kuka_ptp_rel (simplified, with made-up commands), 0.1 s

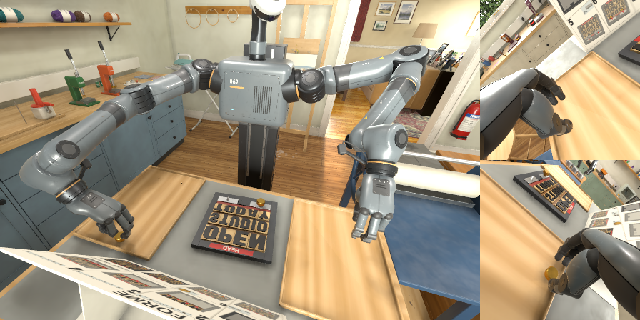R joints 70 44 -60 47 117 -82 -83, 672 -223 52, 0 0 -100, -9 100 0, 36, tips 16 21 123, 26 73 124, 6 73 124, -13 40 66. L joints 45 113 -65 130 63 -34 52, 513 387 113, 0 0 -100, -100 1 0, 39, tips 16 -18 124, 26 -74 125, 6 -75 125, -13 -40 66. Torso joints 658. Base. Camera 945 201 538, -80 -23 -55, -29 96 2

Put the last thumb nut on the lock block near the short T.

R: PTP_REL {A1 -0.12, A2 -0.08, A3 0.03, A4 -0.14, A5 -0.04, A6 0.05, A7 -0.17}
R: SET_thumb({thumb_x 0.9, thumb_y 1.3, thumb_z 0.0})
L: PTP_REL {A1 0.01, A2 0.03, A3 0.01, A4 0.05, A5 -0.03, A6 -0.03, A7 0.05}
L: GRIP(39.1)
